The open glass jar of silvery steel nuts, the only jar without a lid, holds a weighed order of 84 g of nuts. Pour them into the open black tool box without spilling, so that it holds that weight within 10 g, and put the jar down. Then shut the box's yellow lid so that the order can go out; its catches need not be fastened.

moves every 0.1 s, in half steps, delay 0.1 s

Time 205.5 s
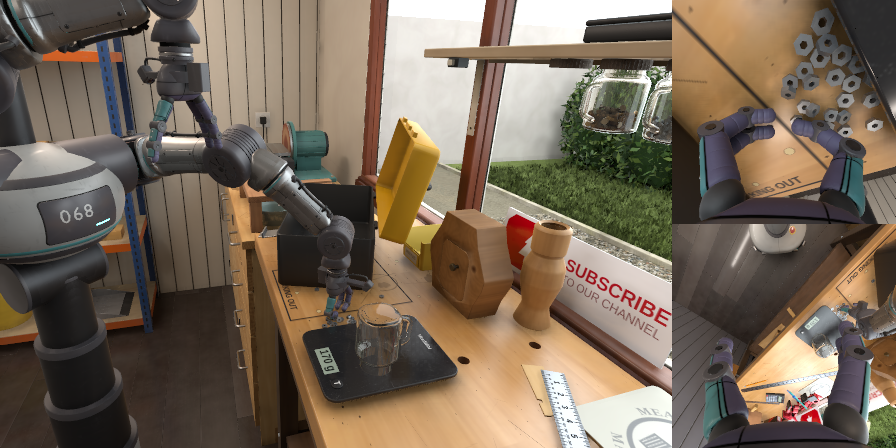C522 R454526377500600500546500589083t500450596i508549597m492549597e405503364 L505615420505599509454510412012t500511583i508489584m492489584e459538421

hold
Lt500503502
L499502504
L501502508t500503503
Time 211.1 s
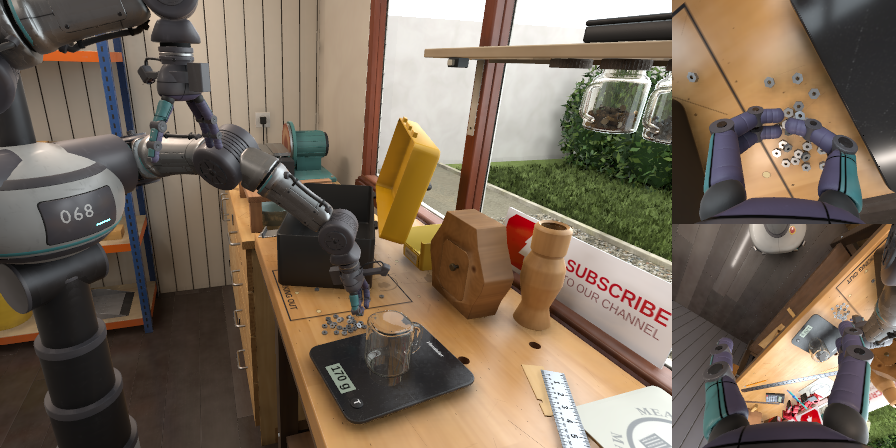C522 R454526377500600500546500589083t500450596i508549597m492549597e405504364 L516608413530595510485515402000t500506584i508495585m492495585e456539416

L510512507505450489500t500499499i500502499m500502499
L507510505503468492500t500498498i500502498m500502498
L503516502501484496500i500503498
L500522503500494500500m500502499
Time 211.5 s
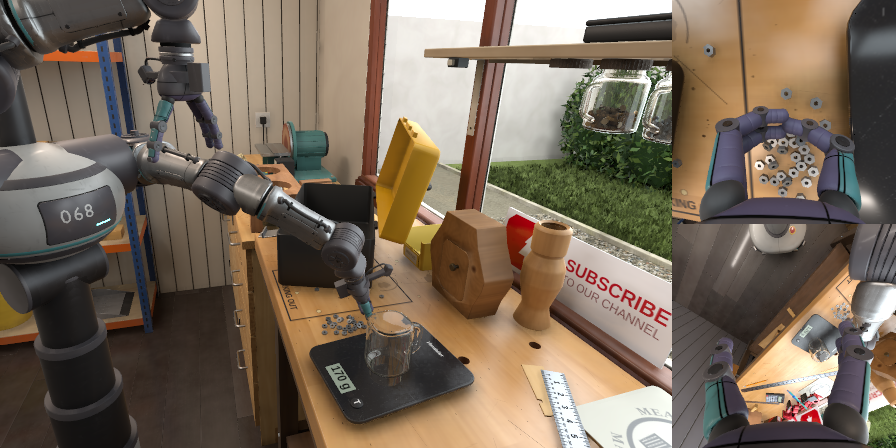C522 R454526377500600500546500589083t500450596i508549597m492549597e405504364 L519611415531591526523519405000t500504584i508498585m492498585e456549415

L499518502
L497514500
L496506499
L488502499m500501500
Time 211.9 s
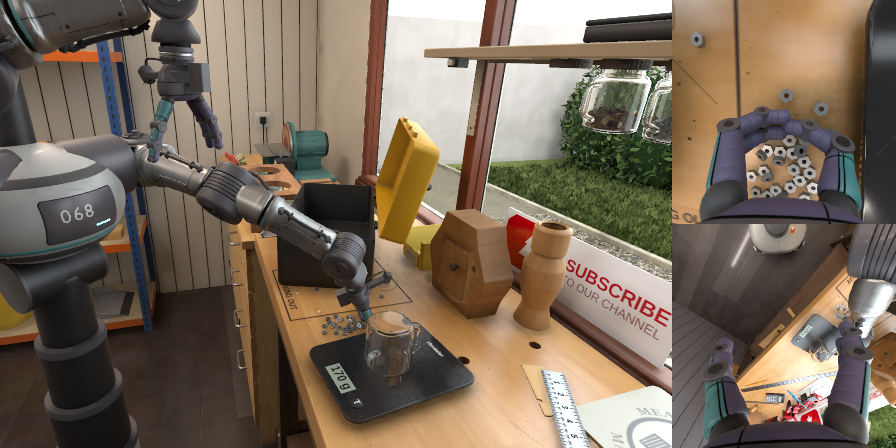C522 R454526377500600500546500589083t500450596i508549597m492549597e405503364 L519615416530591527526519405000t500504583i508499584m492498584e456553416

L477502498
L467500498
L462500498
L461500499
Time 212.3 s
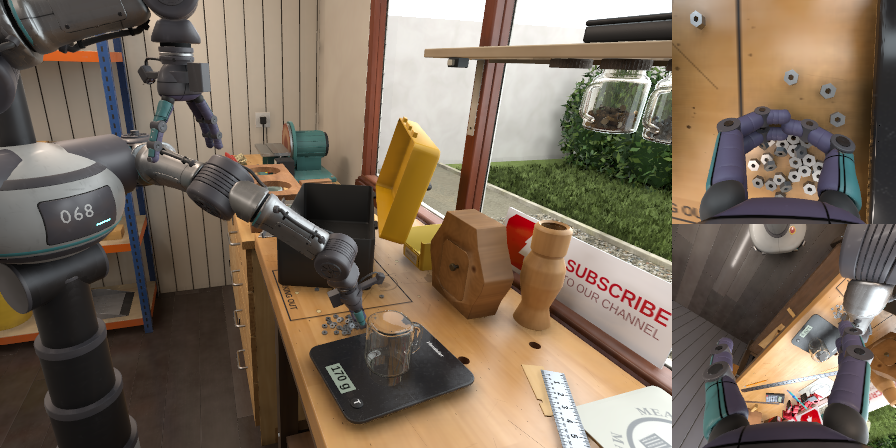C522 R454526377500600500546500589083t500450596i508549597m492549597e405504364 L515615415530592527526519405000t500504583i508499584m492499583e454548412

L463500501
L464500499
L462500498e482474484
L462500498e487472491
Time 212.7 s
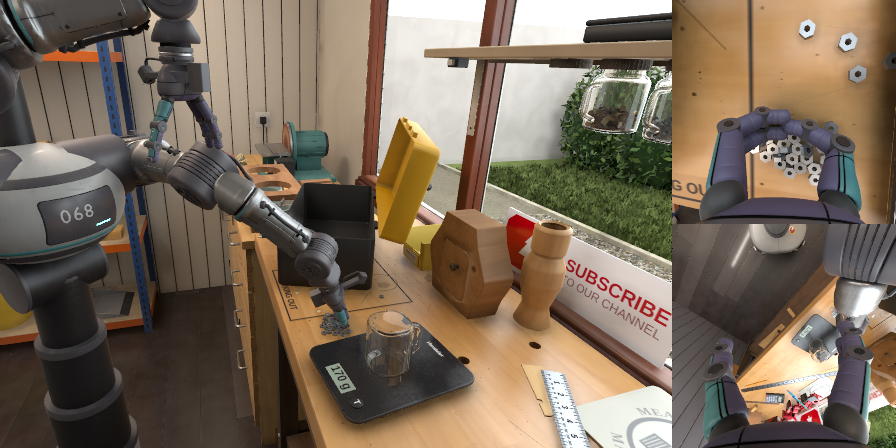C522 R454526377500600500546500589083t500450596i508549597m492549597e405504364 L507615415530591527526519405000t500504583i508499584m492499584e449542406

L464502499e486474492
L467502498e487478494
L474502499e491484496
L484500498e494488498
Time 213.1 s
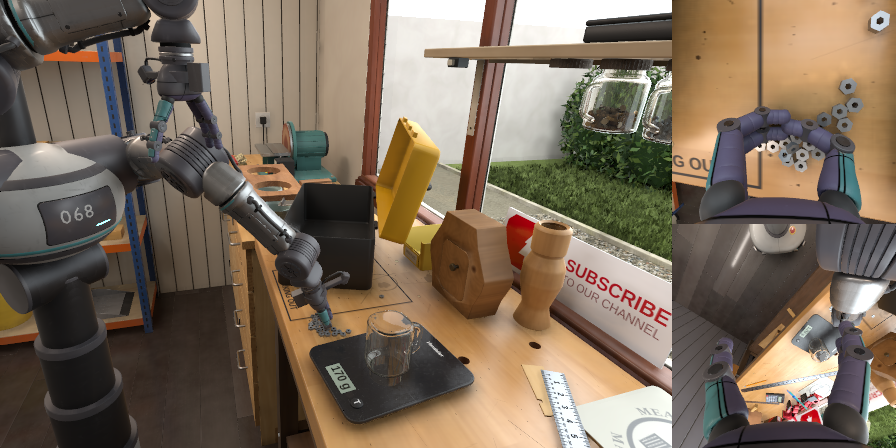C522 R454526377500600500546500589083t500450596i508549597m492549597e405504364 L499615415530591527526519405000t500504583i508499584m492499583e446537404

L493492500e497488500
L502482501499500502500i500501500e503480510
L511464495489506509500t500501500i500498500m500498500e522458538
L517450490477510518500t500505501i500493501m500493501e535444564
